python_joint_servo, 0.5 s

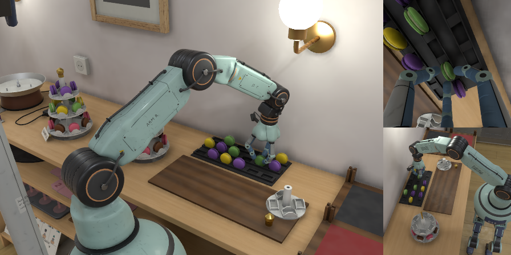R joints 106 56 69 16 61 35, -179 -612 896, 10 0 -99, -86 -51 -9, 31, tips 0 -24 146, 20 12 145, -20 11 145. Torso joints 263. Base. Camera -681 469 1656, 53 -70 -48, -80 -59 -1
arm.servo_j([1.856, 0.978, 1.198, 0.280, 1.056, 0.606])
arm.gripper.move(0.031)
arm.move_thumb(0.000, -0.024, 0.146)
arm.move_index(0.020, 0.012, 0.145)
arm.move_middle(-0.020, 0.011, 0.145)
torso.move(0.263)
base.move(0.000, 0.000, 0.000)

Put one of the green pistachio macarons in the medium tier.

arm.servo_j([1.856, 0.981, 1.199, 0.281, 1.051, 0.604])
arm.gripper.move(0.027)
arm.move_thumb(0.000, -0.021, 0.147)
arm.move_index(0.019, 0.011, 0.146)
arm.move_middle(-0.018, 0.011, 0.146)
